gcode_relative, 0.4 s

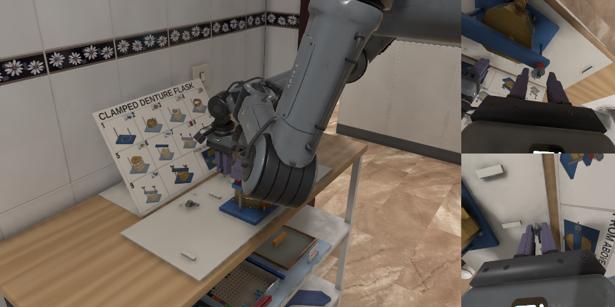R 539 -62 37, -1 0 -100, 100 0 -1, 17. L 376 74 145, 31 11 -94, -36 93 -1, 38. Base. Camera -168 791 633, 56 -70 -44, -78 -62 -1

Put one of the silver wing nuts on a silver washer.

T1 G91 G1 X0.1 Y-0.3 Z40.6 A0.0 B0.0 C0.0 S0.2
T2 G91 G1 X0.3 Y0.4 Z40.7
